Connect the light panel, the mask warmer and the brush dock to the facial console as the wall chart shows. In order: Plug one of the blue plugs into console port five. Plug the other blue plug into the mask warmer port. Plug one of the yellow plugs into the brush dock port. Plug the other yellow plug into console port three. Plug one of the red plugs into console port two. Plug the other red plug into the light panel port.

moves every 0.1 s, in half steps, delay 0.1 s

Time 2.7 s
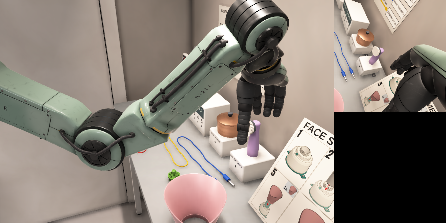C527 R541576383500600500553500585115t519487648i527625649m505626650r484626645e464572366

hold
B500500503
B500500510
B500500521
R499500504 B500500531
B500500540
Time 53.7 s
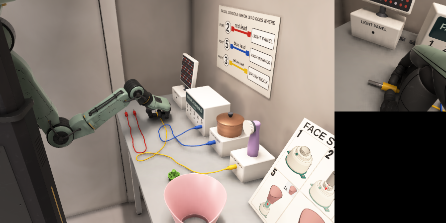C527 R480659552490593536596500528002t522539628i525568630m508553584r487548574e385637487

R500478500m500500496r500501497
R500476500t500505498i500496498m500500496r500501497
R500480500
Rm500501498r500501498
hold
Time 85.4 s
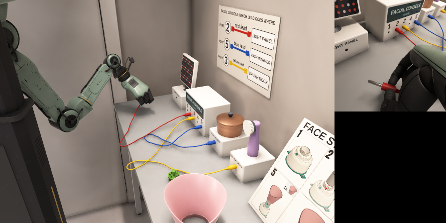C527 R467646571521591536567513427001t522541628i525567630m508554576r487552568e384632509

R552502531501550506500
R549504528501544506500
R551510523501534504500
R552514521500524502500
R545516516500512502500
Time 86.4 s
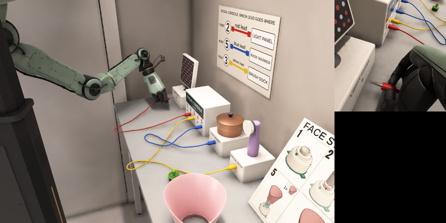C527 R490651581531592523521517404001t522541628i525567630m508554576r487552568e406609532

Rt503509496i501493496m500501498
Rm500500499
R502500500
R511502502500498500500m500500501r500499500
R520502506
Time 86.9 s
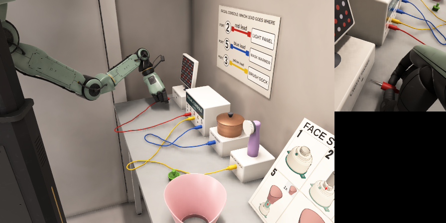C527 R490651581531592524522517404001t523540629i524568631m508554574r487553567e406609532

R522500507500498502500
R520500506
hold
hold
hold
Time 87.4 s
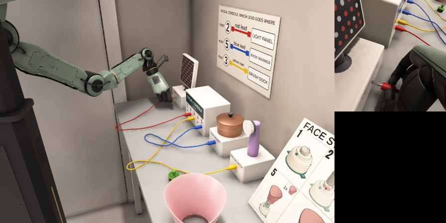C527 R494652583530592524523518404001t523541628i524568631m508555575r487552567e410605533

R506500501t502510496i502491496
R513500503t502512494i502490494
R513498505t503514493i503488493
R515498505t504516492i503486492
R517498504t503517491i502484491
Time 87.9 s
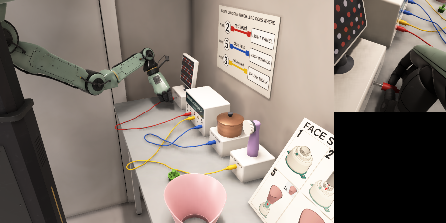C527 R496652583530592524523517404001t523541628i527568631m508555575r487552567e411603534

R518498506t503519490i499481488
R520498508i498481486
R520500506t507518491i501482488
R520500506i503483489
R522500507
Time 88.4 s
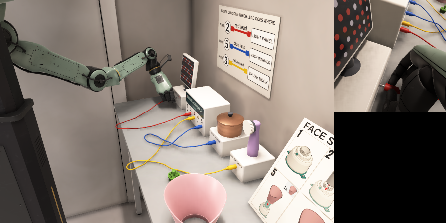C527 R499652584530592524523517404000t520542628i525567631m508555575r487552567e413599536

R522500507
R522498505
Rt504518491
hold
hold
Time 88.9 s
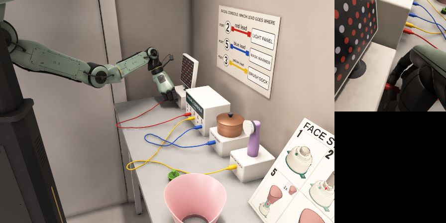C527 R501652585530592524523517404000t519542627i526568631m508555575r487552567e415597537

hold
R506500501
R500500500
R498500499500500500500
R497500497
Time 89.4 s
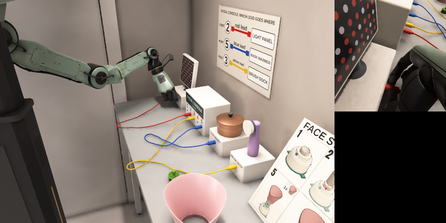C527 R501652585531592524523518404000t519542628i526568631m508555575r487552567e414598536

R496500499
hold
hold
R500500500t502509496i501490495
Rt500501500i500499500
Rt500499500i500501500
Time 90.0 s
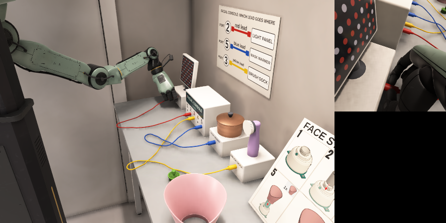C527 R501652585530592524523517404001t520541628i526568631m508555575r487552567e414598536

R500502502
Rt500499499i500501499
R500498500t501499500
R495482495t501495500i500505500m500500501r500500501
R490462492t502490503i498511500m500499506r500498506
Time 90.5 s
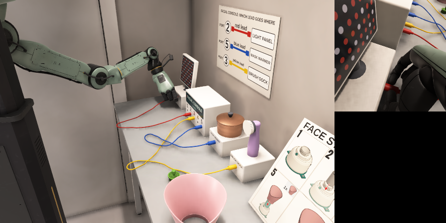C527 R501650584530592524523518404006t520538628i526571631m508555575r487552567e414599536

R490440490t502494501i498509500m500497509
R492426492t501499500i498504500m500498509r500499506
R495424495t501502499m500500507r500499506
R496430499m500501505r500499506
R498442500
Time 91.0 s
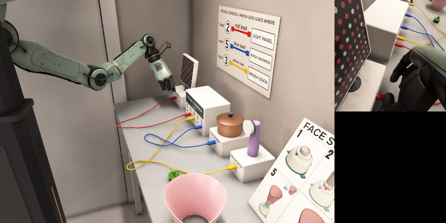C527 R498631583531592524523518404014t522533629i523579631m508552588r487549577e414598536

R500454500t500501500
R500474500r500500501
hold
hold
Rm500500501
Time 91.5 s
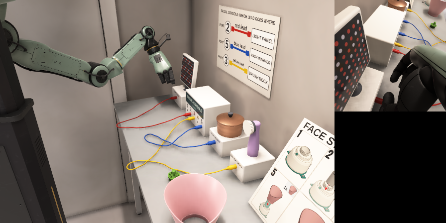C527 R498625583530592524523518404013t522534629i523579631m508553589r487549579e415596537

hold
hold
hold
hold
hold
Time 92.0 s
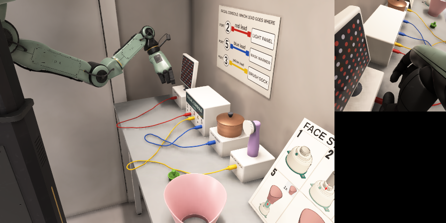C527 R498625583530592524523518404013t522534629i523579631m508553590r487549579e415596538

hold
hold
hold
hold
hold
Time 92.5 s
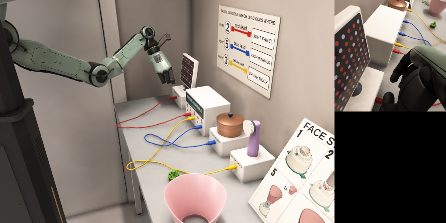C527 R498625583530592524523518404013t522534629i523579631m508553590r487549579e415596538

done
